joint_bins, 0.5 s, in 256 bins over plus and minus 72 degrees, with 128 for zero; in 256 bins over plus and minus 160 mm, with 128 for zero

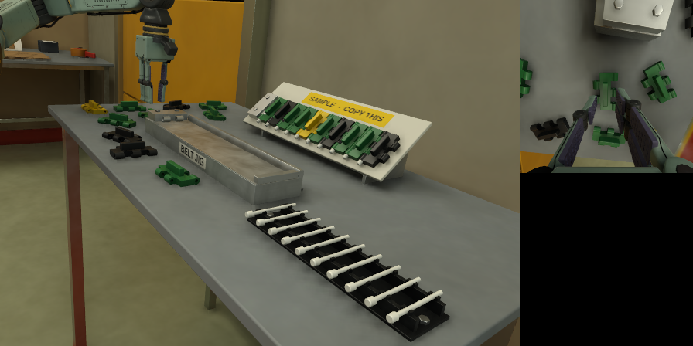R joints -65 104 74 117 70 98 26, 630 23 67, 0 0 -100, -99 -13 0, 30. Torso joints 587. Base. Camera 190 -1006 269, 59 73 -34, 80 -59 11

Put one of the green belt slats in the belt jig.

127 126 130 129 130 126 128 64 128 128 128 128
